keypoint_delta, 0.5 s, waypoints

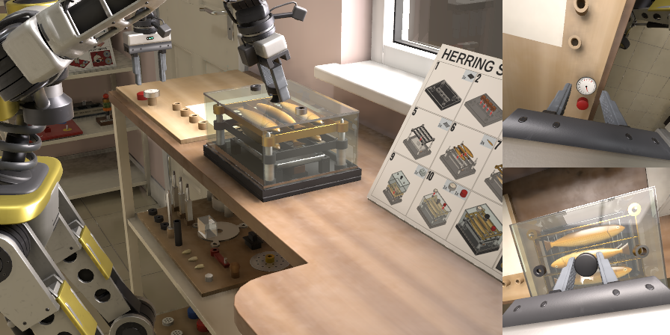R 39 381 1358, 27 95 14, 44 1 -90, 37. L -271 457 1793, 0 100 0, -90 0 -43, 54. Base. Camera 539, -1 37 93, 100 3 0

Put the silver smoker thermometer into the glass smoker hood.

R498475494494499514507499485 L500530500 B500500500
